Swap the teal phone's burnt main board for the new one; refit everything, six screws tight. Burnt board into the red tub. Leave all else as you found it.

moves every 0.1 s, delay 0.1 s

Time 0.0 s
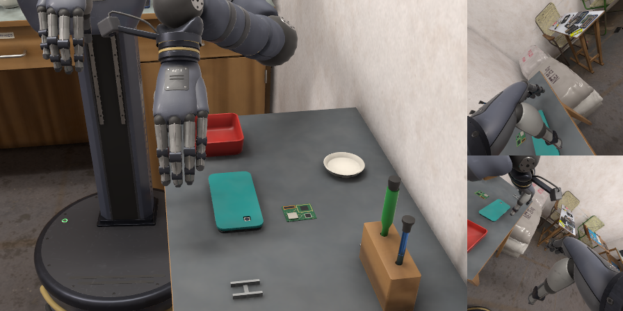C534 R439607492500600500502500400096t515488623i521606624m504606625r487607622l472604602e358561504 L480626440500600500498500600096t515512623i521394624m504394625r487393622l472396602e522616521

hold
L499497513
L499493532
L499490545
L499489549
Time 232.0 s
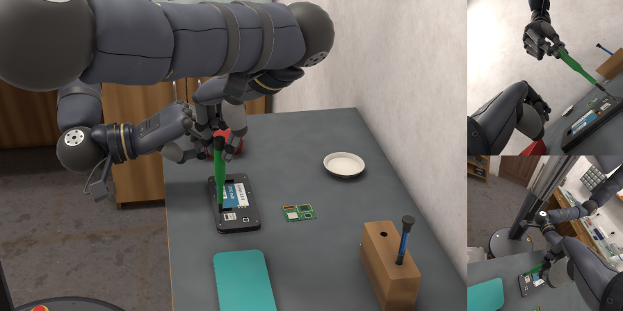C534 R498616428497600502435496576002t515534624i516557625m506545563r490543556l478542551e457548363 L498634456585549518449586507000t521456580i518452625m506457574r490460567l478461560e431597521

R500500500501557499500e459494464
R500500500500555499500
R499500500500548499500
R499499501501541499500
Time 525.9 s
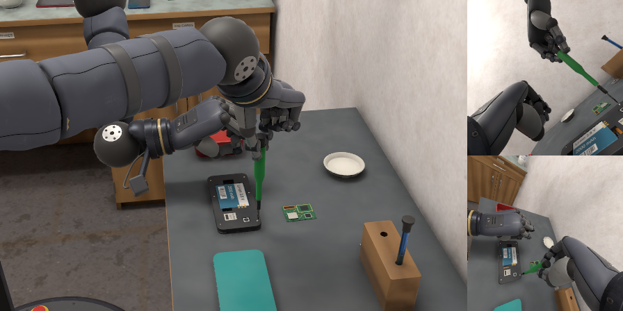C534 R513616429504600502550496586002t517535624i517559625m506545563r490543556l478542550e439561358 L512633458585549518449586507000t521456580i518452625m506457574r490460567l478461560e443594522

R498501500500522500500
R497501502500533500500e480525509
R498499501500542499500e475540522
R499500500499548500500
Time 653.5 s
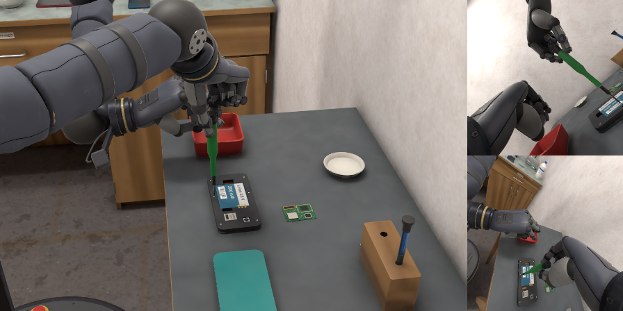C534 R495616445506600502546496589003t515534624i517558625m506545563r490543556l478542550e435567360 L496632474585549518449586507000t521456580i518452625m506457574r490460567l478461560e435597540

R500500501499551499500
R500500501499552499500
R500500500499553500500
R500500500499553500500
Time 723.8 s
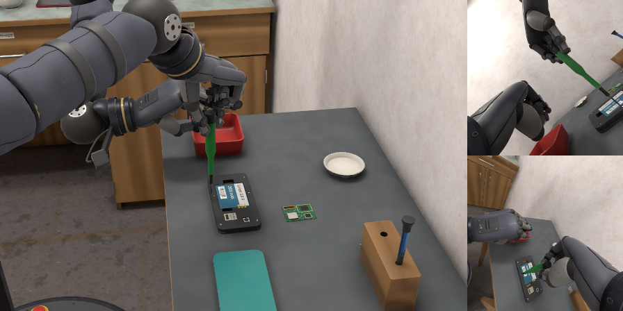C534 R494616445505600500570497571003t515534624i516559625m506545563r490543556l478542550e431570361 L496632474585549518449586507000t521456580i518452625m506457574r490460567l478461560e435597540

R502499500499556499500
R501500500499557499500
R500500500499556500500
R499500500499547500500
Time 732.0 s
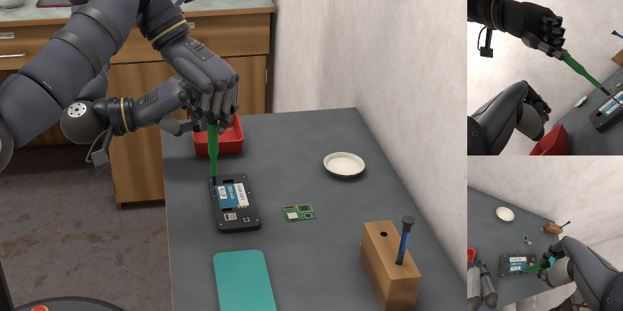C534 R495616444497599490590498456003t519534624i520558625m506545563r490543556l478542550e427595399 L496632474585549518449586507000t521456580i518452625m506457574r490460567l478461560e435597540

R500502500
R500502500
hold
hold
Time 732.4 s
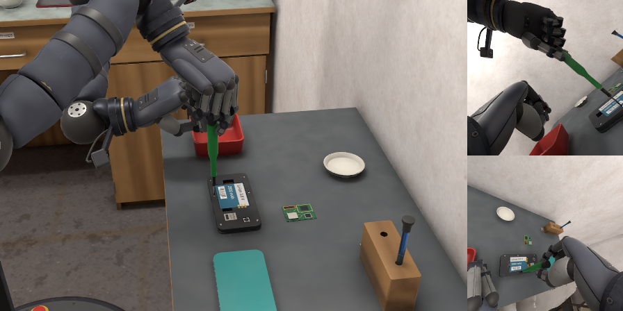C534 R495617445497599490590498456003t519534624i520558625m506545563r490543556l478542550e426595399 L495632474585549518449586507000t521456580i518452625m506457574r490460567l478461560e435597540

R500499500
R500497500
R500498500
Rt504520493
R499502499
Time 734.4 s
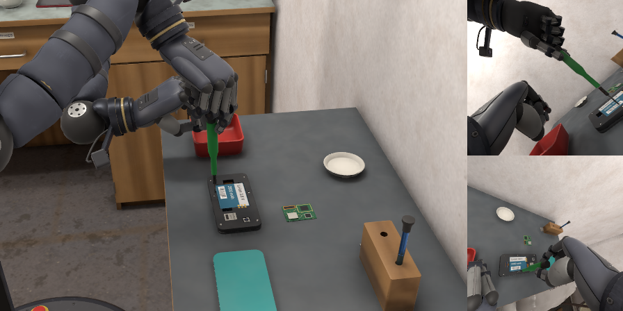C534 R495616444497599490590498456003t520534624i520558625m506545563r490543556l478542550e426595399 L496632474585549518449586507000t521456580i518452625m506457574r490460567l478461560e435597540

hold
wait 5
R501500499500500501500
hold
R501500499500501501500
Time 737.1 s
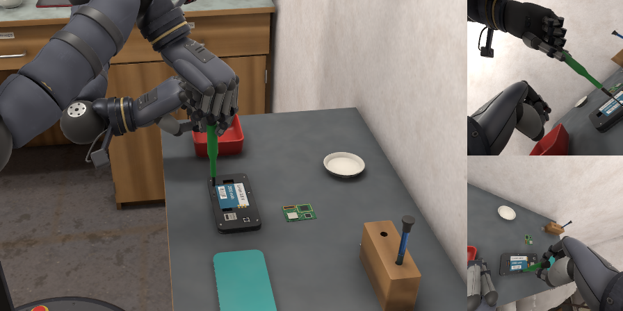C534 R495617444496599490592500462003t520534624i520558625m506545563r490543556l478542550e426594396 L495632474585549518449586507000t521456580i518452625m506457574r490460567l478461560e435597540

R500503499500469501500
R500503500500466501500
R500503500500466500500e501481460
R500503500500466500500
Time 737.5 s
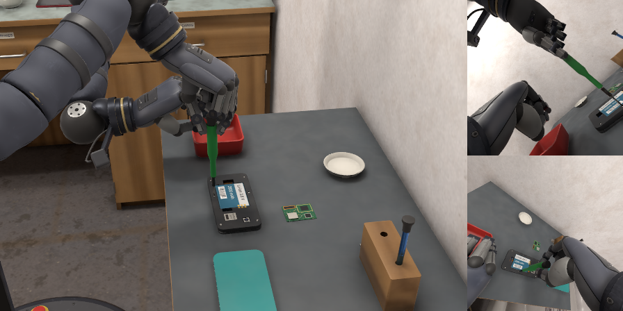C534 R495617444500599489600500499003t519534624i520558625m506545563r490543556l478542550e426590385 L495632474585549518449586507000t521456580i518452625m506457574r490460567l478461560e435597540

R500503500500466501500
R500503500501465501500
R500503500501467500500
R500503499501473500500
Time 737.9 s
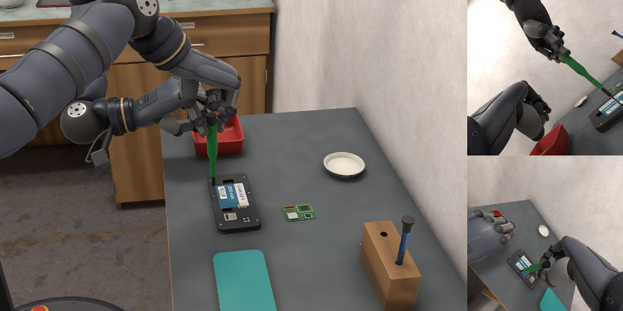C534 R495617445505599490588500547003t519534624i520558625m506545563r490543556l478542550e428580371 L495632474585549518449586507000t521456580i518452625m506457574r490460567l478461560e435597540

R500503500500480501500
R501503500500489501500
hold
hold
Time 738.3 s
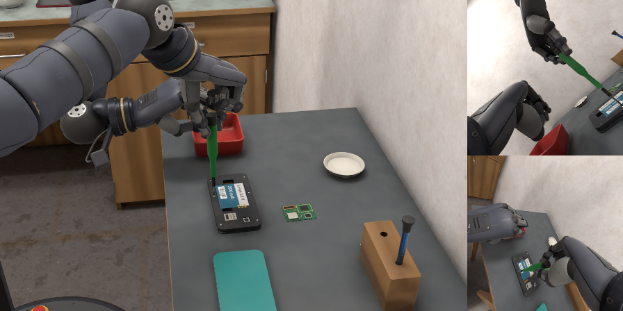C534 R496617445508599493570499571003t519534624i520558625m506545563r490543556l478542550e431574364 L496632474585549518449586507000t521456580i518452625m506457574r490460567l478461560e435597540

R499503499
R499503499500499500500
R499503499500493500500
R500503500500486500500
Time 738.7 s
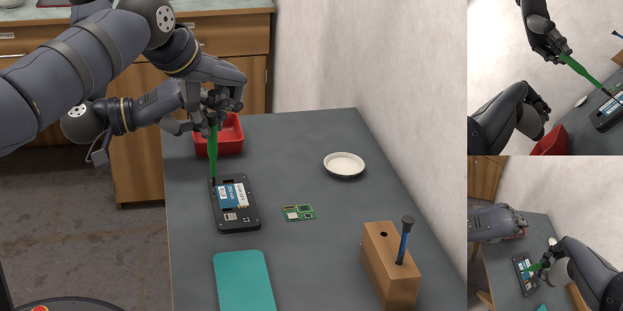C534 R496617445508599493569499572003t519534624i520558625m506545563r490543556l478542550e431573364 L495632474585549518449586507000t521456580i518452625m506457574r490460567l478461560e435597540

R500503500500477501500i500482493
R500503500499470501500
R501503500500466500500
R500503500500466500500
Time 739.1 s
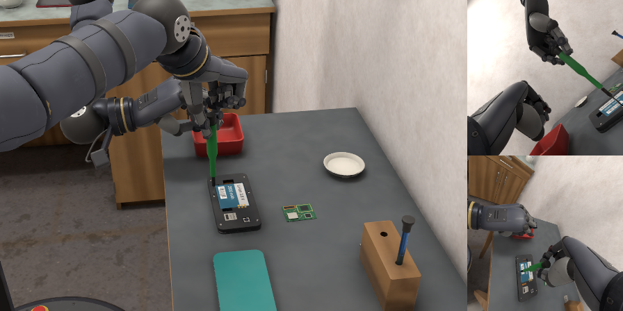C534 R495617445510599495545500590003t519534624i519559625m506545563r490543556l478542550e435567361 L495632474585549518449586507000t521456580i518452625m506457574r490460567l478461560e435597540

R500503499500466501500
R500503500500466501500
R500503500500465500500
R499503501500467500500
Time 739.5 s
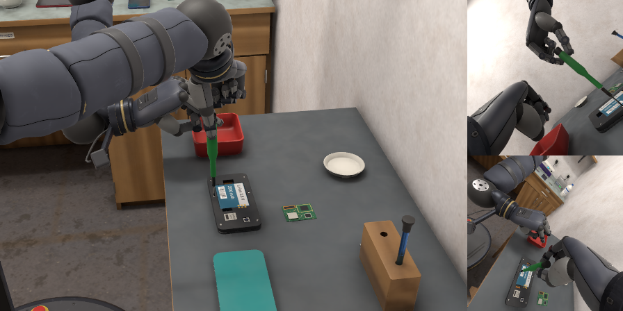C534 R496617446511599501490500600003t519534624i519559625m506545563r490543556l478542550e446562363 L495632474585549518449586507000t521456580i518452625m506457574r490460567l478461560e435597540

R499503501500473501500
R500503500500480501500
R500503499500489501500
R500503499500496500500
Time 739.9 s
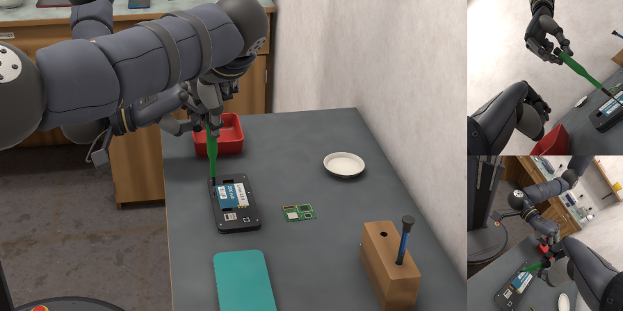C534 R496617446510599505456500590002t519534624i519559625m506545563r490543556l478542550e451562367 L495632474585549518449586507000t521456580i518452625m506457574r490460567l478461560e435597540

hold
hold
R499503500499493501500
R499503500499485501500
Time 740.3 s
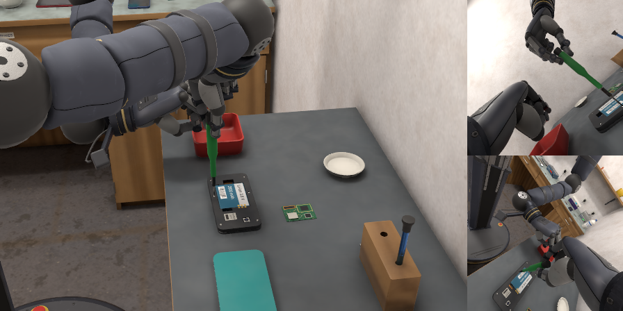C534 R495617446510599506455500589002t519534624i519559625m506545563r490543556l478542550e451562367 L495632474585549518449586507000t521456580i518452625m506457574r490460567l478461560e435597540

R500503500500476500500
R500503500500469500500
R500503500500466500500
R499503500500466500500
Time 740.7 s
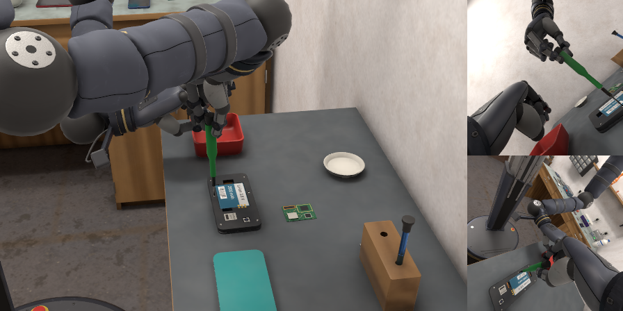C534 R495617446508599508429500570002t519534624i519559625m506545563r490543556l478542550e457561373 L495632474585549518449586507000t521456580i518452625m506457574r490460567l478461560e435597540

R499503500499466500500
R499503500499466500500e520493524
R500503500499466500500
R500503499500467500500
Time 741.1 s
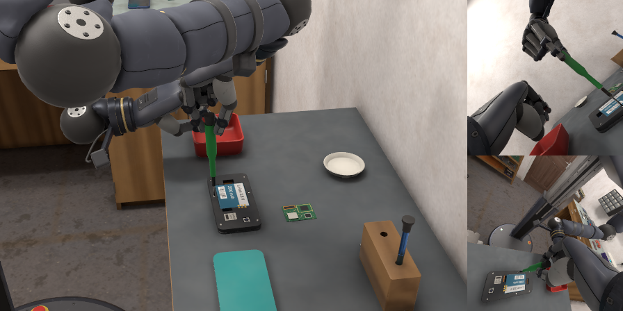C534 R494617446503599511404500528002t519534624i519559625m506545563r490543556l478542550e466559382 L495632474585549518449586507000t521456580i518452625m506457574r490460567l478461560e435597540

R500503500500472501500
R499503500499480501500e511492513
R500503499499489500500
hold
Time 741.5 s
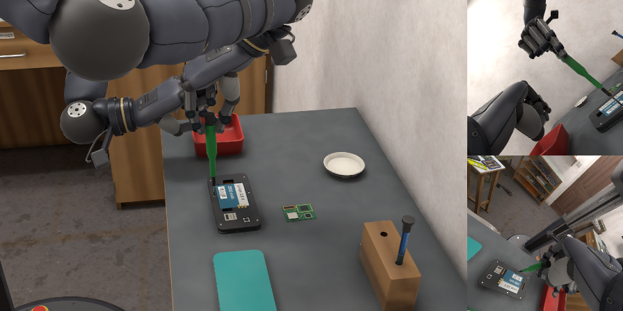C534 R494617446498599510401500486002t519535624i519559625m506545563r490543556l478542550e472555389 L495632474585549518449586507000t521456580i518452625m506457574r490460567l478461560e435597540

hold
hold
R500502500
R500500500
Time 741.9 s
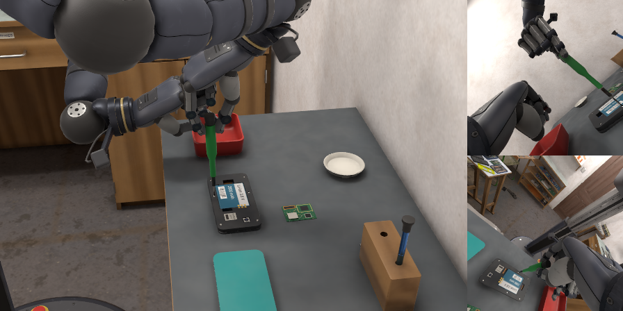C534 R494617446498599510401500485002t519534624i519559625m506545563r490543556l478542550e472555389 L495632474585549518449586507000t521456580i518452625m506457574r490460567l478461560e435597540

R500498500e502495498
R500497500500502500500e503491497
R500497500500512500500e499492490
R500498499501524500500
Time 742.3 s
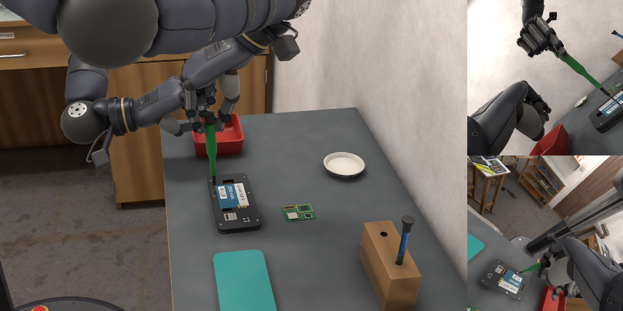C534 R494616446499599510401500488002t519535624i519559626m506545563r490543556l478542550e473553389 L496632474585549518449586507000t521456580i518452625m506457574r490460567l478461560e435597540

R500499499501538500500
R500500500500550500500
R500500500500555500500
R501500500500556500500
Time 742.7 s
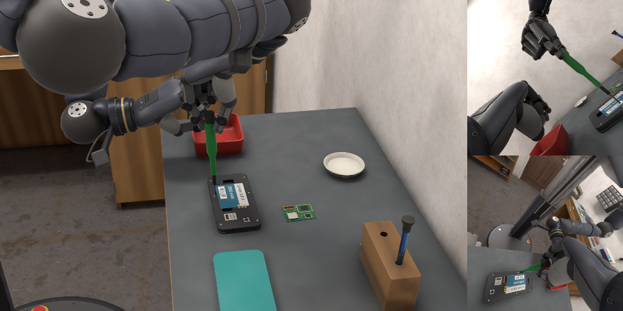C534 R495616446506599508417500556002t519535624i519559626m506545563r490543556l478542550e463556375 L496632474585549518449586507000t521456580i518452625m506457574r490460567l478461560e435597540

R501500500500557499500
R501500501501556499500
R501499500501554499500
R500499500501552500500e465512482
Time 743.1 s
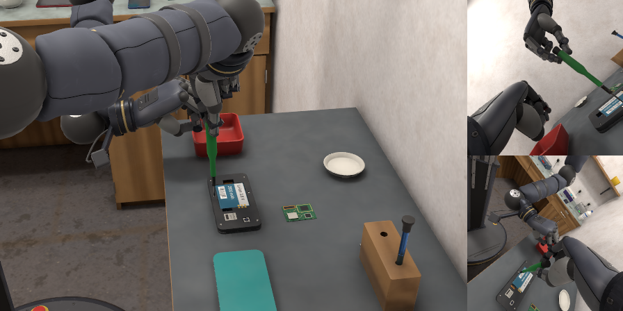C534 R495616446510599502475501597002t519535624i519559626m506545563r490543556l478542550e452558364 L496632474585549518449586507000t521456580i518452625m506457574r490460567l478461560e435597540

R500499501501551499500e459531496
R500500501500551499500e454548512
R501500500499553499500e457550524
R501500499499555499500
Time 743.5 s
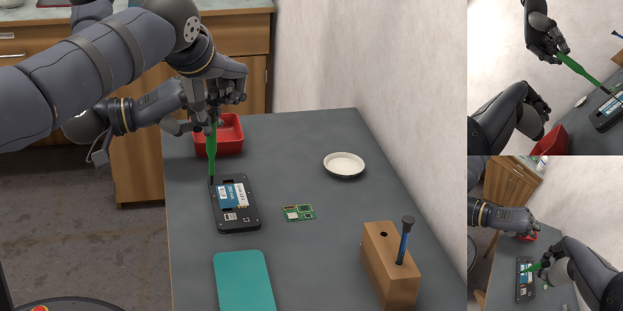C534 R495616445509600495548500588002t519535624i519559626m506545563r490543556l478542550e435569362 L496632474585549518449586507000t521456580i518452625m506457574r490460567l478461560e435597540

R501500499499557499500
R501500499499557499500
R501499499499557500500
R500499499499557500500
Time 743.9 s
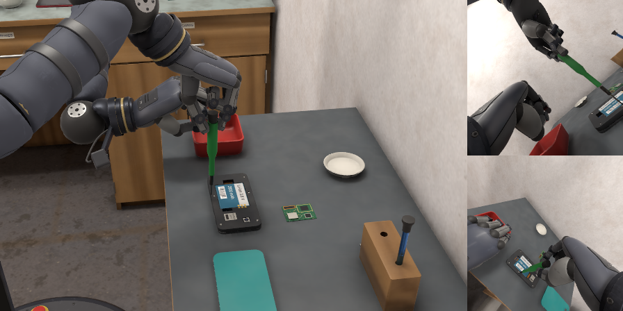C534 R496616444501600490599500514002t519535624i519559626m506545563r490543556l478542550e423590384 L496632474585549518449586507000t521456580i518452625m506457574r490460567l478461560e435596540

R499500500499550500500
R498500500499539500500
R499500500498524500500
R499501500498510500500
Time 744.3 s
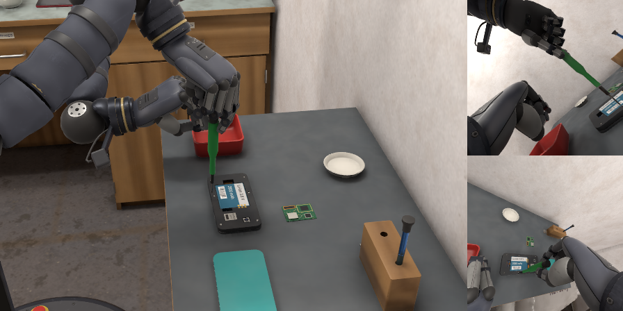C534 R495616444496600491592500460002t519535624i519559626m506545563r490543556l478542550e422596401 L496632474585549518449586507000t521456580i518452625m506457574r490460567l478461560e435596540

hold
R499501499
hold
hold
hold
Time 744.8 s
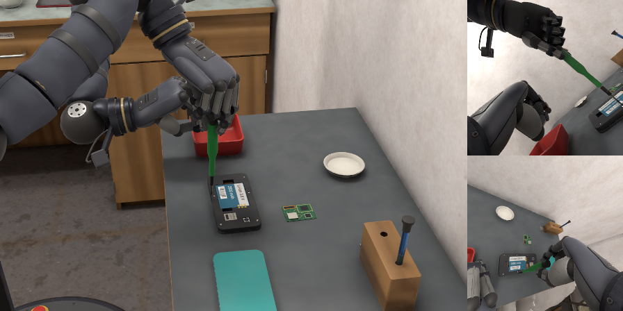C534 R495616444496599490590500456002t519535624i519559626m506545563r490543556l478542550e423597404 L496632474585549518449586507000t521456580i518452625m506457574r490460567l478461560e435596540

hold
hold
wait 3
R500500501500500498500
R499499501500500496500
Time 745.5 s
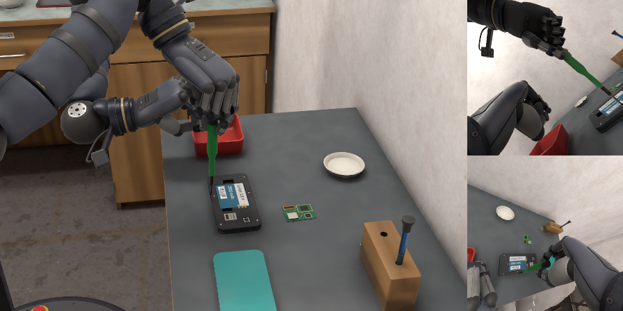C534 R495616444495599490590500456002t519535624i519559626m506545563r490543556l478542550e423597404 L496632474585549518449586507000t521456580i518452625m506457574r490460567l478461560e435596540

R498500501
hold
Rt502518493i500480491
hold
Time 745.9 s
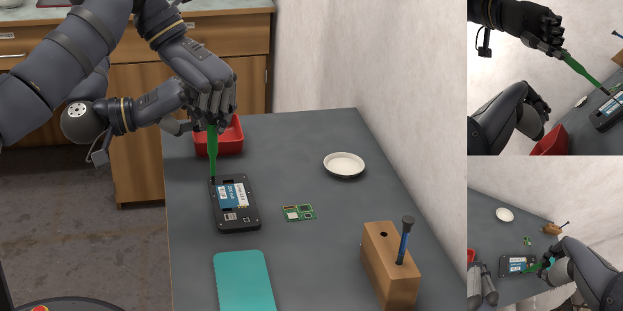C534 R494616444499599490590496456002t519535624i519559626m506545563r490543556l478542550e421597404 L495632474585549518449586507000t521456580i518452625m506457574r490460567l478461560e435596540

hold
Rt501519493i503483493
hold
hold
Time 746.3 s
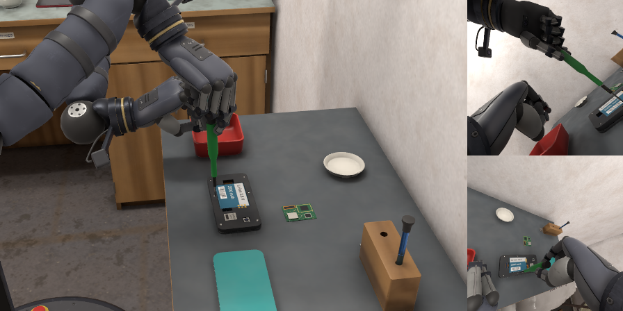C534 R495616445499599490590496456002t520534624i516558625m506545563r490543556l478542550e422597404 L496632474585549518449586507000t521456580i518452625m506457574r490460567l478461560e435596540

hold
hold
hold
R500500500t499519493i503482493
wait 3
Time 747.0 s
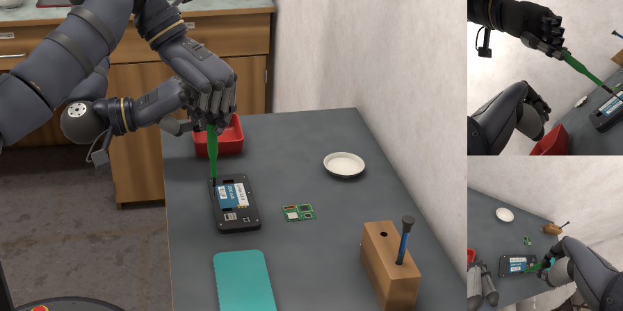C534 R495616445499599490590496456002t519534624i516559625m506545563r490543556l478542550e422597404 L496632474585549518449586507000t521456580i518452625m506457574r490460567l478461560e435596540

hold
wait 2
Rt499519493
hold
hold
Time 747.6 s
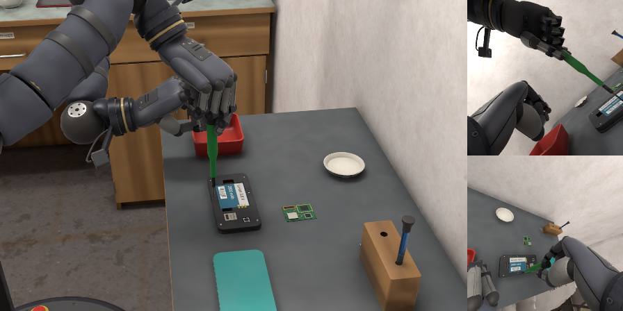C534 R495616445499599490590496456002t518534624i516559625m506545563r490543556l478542550e422597404 L496632474585549518449586507000t521456580i518452625m506457574r490460567l478461560e435596540

hold
hold
hold
hold
hold
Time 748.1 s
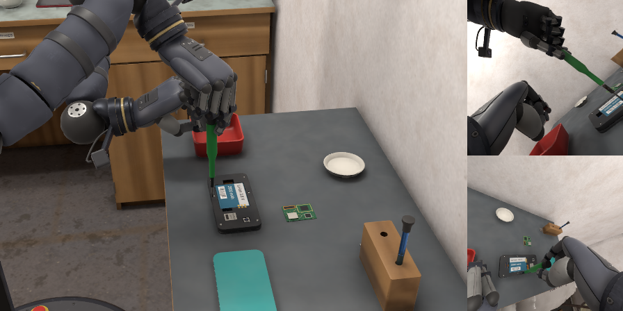C534 R495616445499599490590496456002t517535624i516559625m506545563r490543556l478542550e422597404 L496632474585549518449586507000t521456580i518452625m506457574r490460567l478461560e435596540

hold
Rt500518493i504481492
hold
hold
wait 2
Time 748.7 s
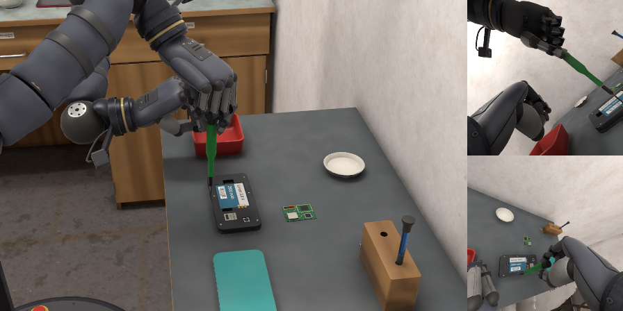C534 R495616445499599490590496456002t514535624i519559625m506545563r490543556l478542550e422597404 L496632474585549518449586507000t521456580i518452625m506457574r490460567l478461560e435596540

hold
Rt505518494
hold
hold
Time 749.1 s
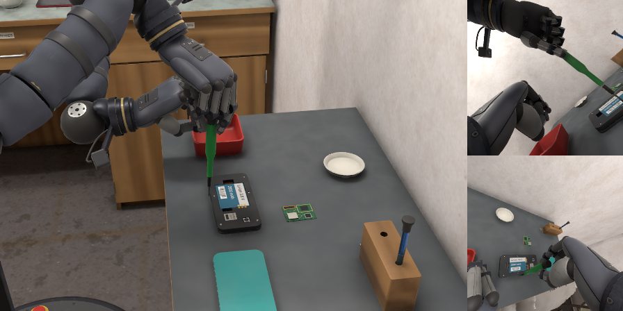C534 R495616445499599490590496456002t513535624i520558625m506545563r490543556l478542550e422597404 L496632474585549518449586507000t521456580i518452625m506457574r490460567l478461560e435596540

Rt506519494
hold
hold
hold
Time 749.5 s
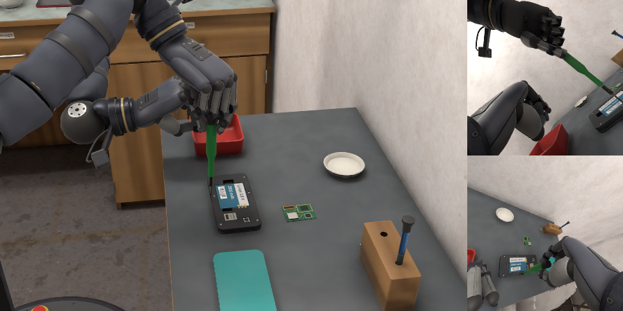C534 R495616445499599490590496456002t515534624i520558625m506545563r490543556l478542550e422597404 L496632474585549518449586507000t521456580i518452625m506457574r490460567l478461560e435596540

Rt506519493
hold
hold
hold
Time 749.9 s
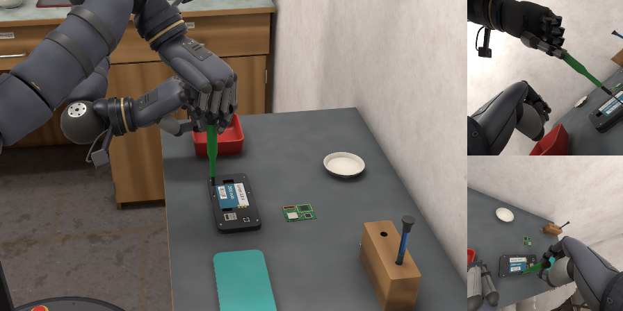C534 R495616445499599490590496456003t516534624i520558625m506545563r490543556l478542550e422597404 L496632474585549518449586507000t521456580i518452625m506457574r490460567l478461560e435596540

hold
hold
hold
hold
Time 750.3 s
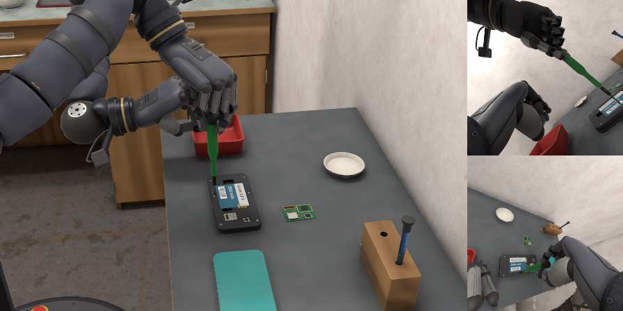C534 R495616445499599490590496456003t518534624i519558625m506545563r490543556l478542550e422597404 L496632474585549518449586507000t521456580i518452625m506457574r490460567l478461560e435596540

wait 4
Rt505520492
hold
hold
hold
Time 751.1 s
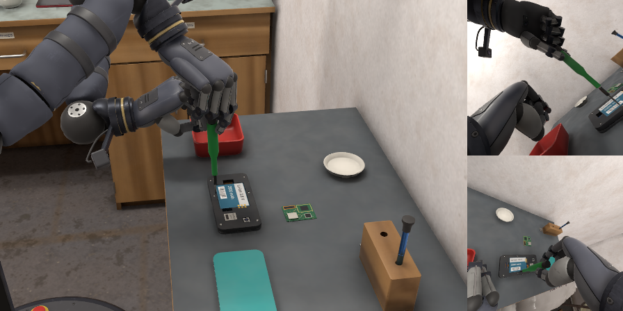C534 R495616445499599490590496456003t520534624i519559625m506545563r490543556l478542550e422597404 L496632474585549518449586507000t521456580i518452625m506457574r490460567l478461560e435596540

hold
Rt502519493i500481492
hold
hold
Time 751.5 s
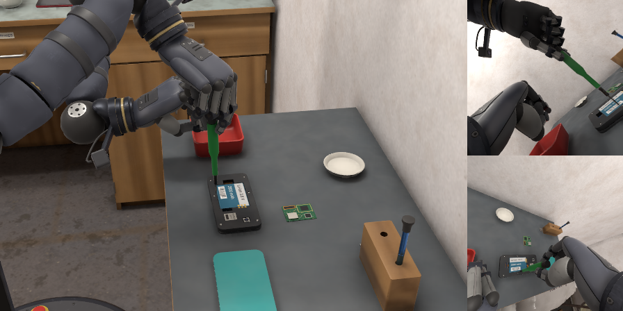C534 R495616445499599490590496456002t520534624i518559625m506545563r490543556l478542550e422597404 L496632474585549518449586507000t521456580i518452625m506457574r490460567l478461560e435596540

hold
Rt500519493i502482493
hold
hold
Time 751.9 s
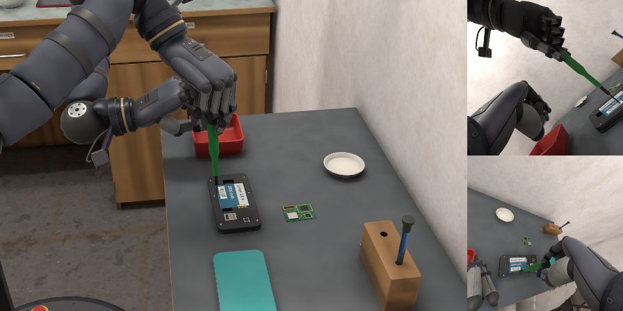C534 R495616445499599490590496456002t521534624i517559625m506545563r490543556l478542550e422597404 L496632474585549518449586507000t521456580i518452625m506457574r490460567l478461560e435596540

Rt499519493
hold
hold
hold
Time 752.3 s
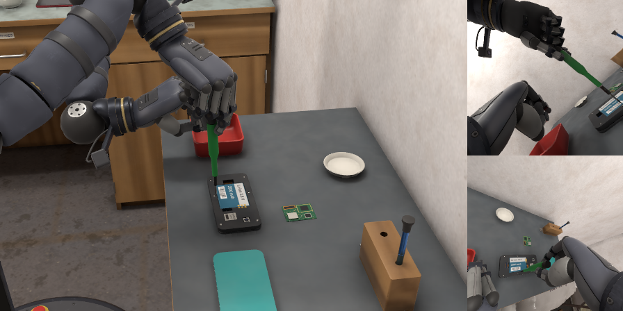C534 R495616445499599490590496456002t520535624i516559625m506545563r490543556l478542550e422597404 L496632474585549518449586507000t521456580i518452625m506457574r490460567l478461560e435596540

Rt499518493
hold
hold
Rt499518493
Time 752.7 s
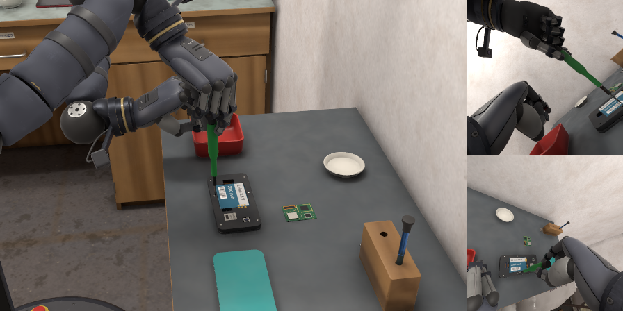C534 R495616445499599490590496456002t519535624i516559625m506545563r490543556l478542550e422597404 L496632474585549518449586507000t521456580i518452625m506457574r490460567l478461560e435596540

hold
hold
hold
Rt499518494i503481492
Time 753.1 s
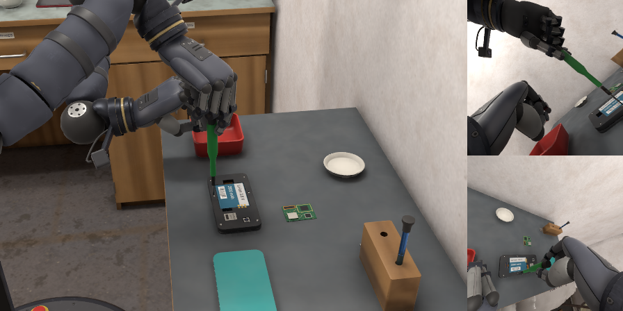C534 R495616445499599490590496456002t518535624i516559625m506545563r490543556l478542550e422597404 L496632474585549518449586507000t521456580i518452625m506457574r490460567l478461560e435596540

hold
hold
hold
hold
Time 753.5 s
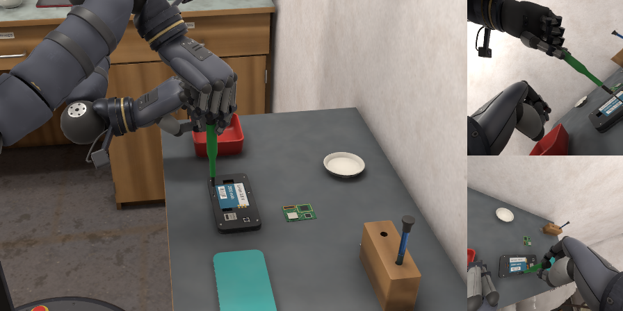C534 R495616445499599490590496456003t516534624i517559625m506545563r490543556l478542550e422597404 L496632474585549518449586507000t521456580i518452625m506457574r490460567l478461560e435596540

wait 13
Rt502519493
hold
hold
hold
hold
hold
hold
hold
R501499500502500500500
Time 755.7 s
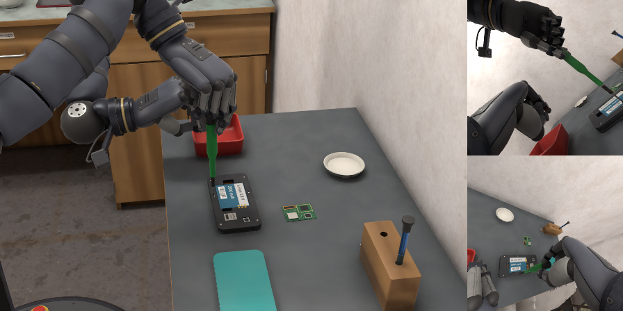C534 R495616445499599490590496456003t516534624i517559625m506545563r490543556l478542550e422597404 L496632474585549518449586507000t521456580i518452625m506457574r490460567l478461560e435596540

R502499500503500500500
R501500500
R500501500501500500500
hold
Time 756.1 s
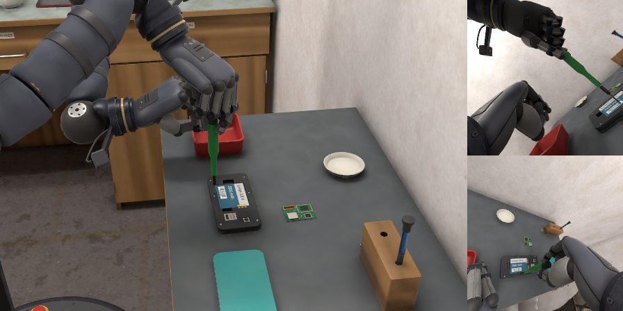C534 R495616445499600493590498456003t516534624i517559625m506545563r490543556l478542550e421597404 L496632474585549518449586507000t521456580i518452625m506457574r490460567l478461560e435596540

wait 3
R499501500
hold
R499502500
hold
